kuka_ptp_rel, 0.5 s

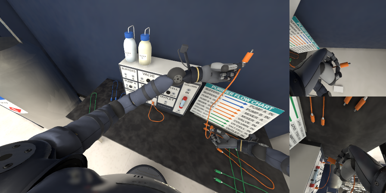R joints 43 73 -90 84 -8 43 -109, 461 -322 163, 55 83 9, -17 22 -96, 0, tips 17 36 107, 19 52 108, 7 45 65, -10 43 58, -22 42 52. L joints 54 1 -51 94 76 -25 105, 483 -238 595, -33 -81 49, -75 54 38, 0, tips 17 -36 107, 19 -52 108, 6 -45 64, -10 -42 57, -22 -42 52. Torso joints 877. Base. Head 14 49. Camera 126 18 766, 64 16 -75, 24 -97 0

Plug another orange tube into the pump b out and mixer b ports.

R: PTP_REL {A1 3.01, A2 2.66, A3 2.36, A4 6.56, A5 -1.72, A6 -6.09, A7 0.54}
R: SET_ring({ring_x 0.0, ring_y -1.1, ring_z 0.0})
L: PTP_REL {A1 -3.74, A2 13.79, A3 3.44, A4 11.64, A5 -7.08, A6 -12.88, A7 17.09}
L: SET_thumb({thumb_x 0.4, thumb_y -1.2, thumb_z -0.4})
L: SET_middle({middle_x 0.0, middle_y 1.0, middle_z 0.4})
L: SET_ring({ring_x 0.1, ring_y 0.0, ring_z 1.1})
L: SET_little({little_x -0.4, little_y 1.0, little_z 0.9})
